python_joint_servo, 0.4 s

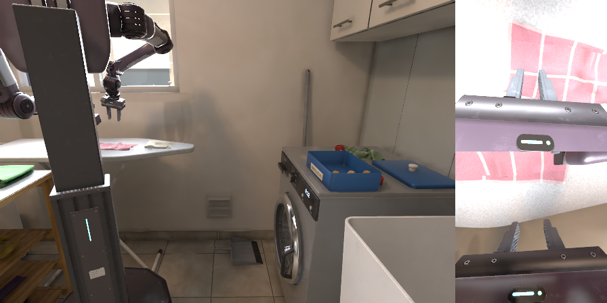R joints 85 34 -112 95 -51 -23 -8, 546 -125 178, 36 7 -93, 40 89 22, 40. L joints 11 -4 -29 80 -5 -79 9, 504 -8 93, 20 -10 -97, -44 -90 0, 24. Torso joints 945. Base. Camera -967 -122 407, 86 -41 -30, -43 -90 0
right.servo_j([1.477, 0.602, -1.948, 1.654, -0.882, -0.398, -0.137])
right.gripper.move(0.040)
left.servo_j([0.195, -0.073, -0.500, 1.399, -0.095, -1.372, 0.152])
left.gripper.move(0.024)
torso.move(0.945)
base.move(0.000, 0.000, 0.000)

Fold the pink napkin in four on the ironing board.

right.servo_j([1.477, 0.603, -1.948, 1.658, -0.883, -0.400, -0.135])
left.servo_j([0.353, -0.124, -0.447, 1.070, -0.098, -1.258, 0.125])
